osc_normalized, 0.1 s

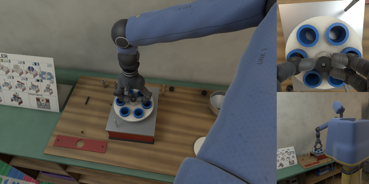R 661 -143 171, -2 -1 -100, 22 97 -1, 29, tips 0 -27 159, 15 25 160, -15 25 159. Camera 141 -215 907, 61 6 -79, 4 -100 -4

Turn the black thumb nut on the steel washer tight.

[0.005, -0.002, 0.003, 0.003, -0.002, 0.263, 0.62, 0.000, 0.000, 0.000, 0.000, 0.000, 0.000, 0.000, 0.000, 0.000]
